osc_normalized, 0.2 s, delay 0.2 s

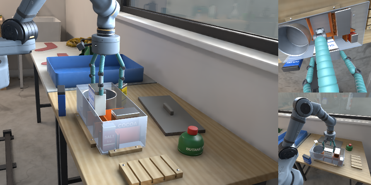R 487 -180 181, 0 0 -100, 50 -86 0, 107. Base. Camera 166 -1205 554, 39 86 -34, 92 -39 5

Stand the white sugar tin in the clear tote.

[-0.003, -0.005, -0.149, 0.000, 0.000, 0.000, -0.53, 0.000, 0.000, 0.000]
